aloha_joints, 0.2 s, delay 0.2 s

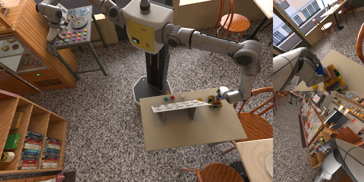R joints 56 112 -48 111 -81 57 -157, 503 -438 556, 0 0 -100, 100 0 0, 104, tips 9 -10 133, 25 112 135, 6 113 135, -11 113 131. L joints -5 103 -84 84 -45 50 -22, 16 681 148, 0 0 -100, 88 48 0, 26, tips 15 -29 134, 25 -71 135, 6 -70 135, -11 -47 60. Torso joints 861. Base. Camera 750 503 1268, -32 -34 -88, -58 81 -11
[-0.094, 1.805, -1.461, 1.459, -0.787, 0.867, -0.390, 0.25, 0.015, -0.029, 0.134, 0.025, -0.071, 0.135, 0.006, -0.070, 0.135, -0.011, -0.047, 0.060, 0.982, 1.958, -0.830, 1.946, -1.420, 0.990, -2.741, 1.00, 0.009, -0.010, 0.133, 0.025, 0.112, 0.135, 0.006, 0.113, 0.135, -0.011, 0.113, 0.131, 0.861, 0.000, 0.000, 0.000]

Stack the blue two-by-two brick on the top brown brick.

[-0.091, 1.801, -1.460, 1.455, -0.797, 0.869, -0.388, 0.10, 0.018, -0.062, 0.122, 0.023, -0.055, 0.130, 0.005, -0.055, 0.129, -0.011, -0.047, 0.060, 0.981, 1.958, -0.830, 1.946, -1.420, 0.990, -2.740, 1.00, 0.009, -0.010, 0.133, 0.025, 0.112, 0.135, 0.007, 0.113, 0.135, -0.011, 0.113, 0.131, 0.861, 0.000, 0.000, 0.000]
